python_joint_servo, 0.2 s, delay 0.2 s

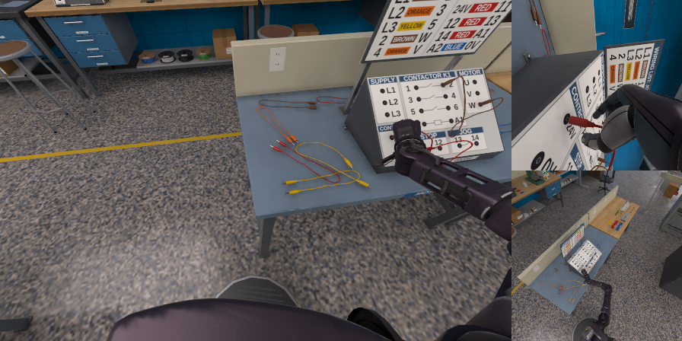R joints 64 61 -87 82 -19 -43 72, 638 -425 137, 53 -60 -60, 83 23 50, 15, tips 13 20 104, 13 59 105, 6 36 59, -8 34 52, -18 33 47. Torso joints 721. Base. Head 6 55. Camera 123 5 582, 57 7 -82, 11 -99 0
arm.servo_j([1.113, 1.059, -1.520, 1.427, -0.326, -0.742, 1.248])
arm.gripper.move(0.015)
arm.move_thumb(0.013, 0.020, 0.104)
arm.move_index(0.013, 0.059, 0.105)
arm.move_middle(0.006, 0.036, 0.059)
arm.move_ring(-0.008, 0.034, 0.052)
arm.move_little(-0.018, 0.033, 0.047)
torso.move(0.721)
base.move(0.000, 0.000, 0.000)
head.move(0.113, 0.954)

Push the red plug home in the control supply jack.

arm.servo_j([1.113, 1.161, -1.467, 1.377, -0.221, -0.334, 1.368])
arm.move_index(0.012, 0.060, 0.105)
arm.move_middle(0.006, 0.036, 0.062)
arm.move_ring(-0.008, 0.034, 0.054)
arm.move_little(-0.018, 0.033, 0.048)
